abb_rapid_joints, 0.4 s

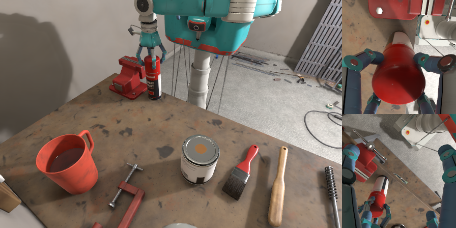R joints 103 46 -56 124 119 -98 15, 267 -93 1209, 0 0 -100, 0 100 0, 126, tips 0 -73 123, 72 0 123, 0 72 123, -72 0 123. L joints 100 19 -78 75 -80 87 -56, 448 -32 1081, 0 0 -100, -67 -74 0, 58, tips 0 35 123, 36 0 123, 0 -37 123, -36 0 123. Torso joints 514. Camera 974 401 1448, -60 -39 -70, -54 84 0
T_ROB_R: MoveAbsJ [103.1,45.5,-56.0,123.7,119.3,-98.2,15.3], vmax, fine, tool0;
T_ROB_R: g_MoveTo 126.1;
T_ROB_R: Set_thumb [0.0,-72.5,123.2];
T_ROB_R: Set_index [72.4,0.0,123.3];
T_ROB_R: Set_middle [0.0,72.4,123.3];
T_ROB_R: Set_ring [-72.4,0.0,123.3];
T_ROB_L: MoveAbsJ [100.0,18.9,-78.3,75.2,-79.6,87.2,-56.4], vmax, fine, tool0;
T_ROB_L: g_MoveTo 58.5;
T_ROB_L: Set_thumb [0.0,35.0,122.5];
T_ROB_L: Set_index [35.7,0.0,122.8];
T_ROB_L: Set_middle [0.0,-36.9,122.8];
T_ROB_L: Set_ring [-36.2,0.0,122.7];
Set_torso [514.2];

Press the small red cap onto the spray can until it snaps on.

T_ROB_R: MoveAbsJ [102.9,45.7,-56.0,123.5,119.3,-98.3,14.9], vmax, fine, tool0;
T_ROB_L: MoveAbsJ [99.0,18.3,-79.1,74.9,-80.2,86.4,-56.5], vmax, fine, tool0;
T_ROB_L: g_MoveTo 43.4;
T_ROB_L: Set_thumb [0.0,10.0,112.6];
T_ROB_L: Set_index [-0.4,0.0,106.9];
T_ROB_L: Set_middle [0.0,-0.3,106.8];
T_ROB_L: Set_ring [-0.9,0.0,107.3];
